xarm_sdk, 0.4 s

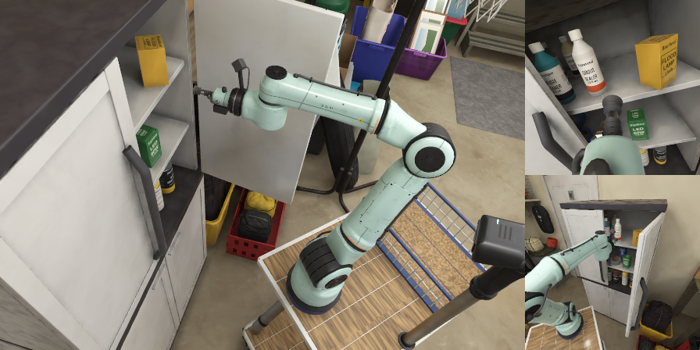R 446 -497 1499, 68 -73 -1, -73 -68 -3, 40. Camera 727 200 2093, -39 -50 -77, -86 50 10
arm.set_servo_cartesian([446.1, -497.3, 1499.4, -103.3, -88.2, -123.7])
arm.set_gripper_position(850)

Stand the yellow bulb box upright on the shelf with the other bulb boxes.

arm.set_servo_cartesian([475.1, -535.6, 1505.6, -169.7, -88.1, -73.7])
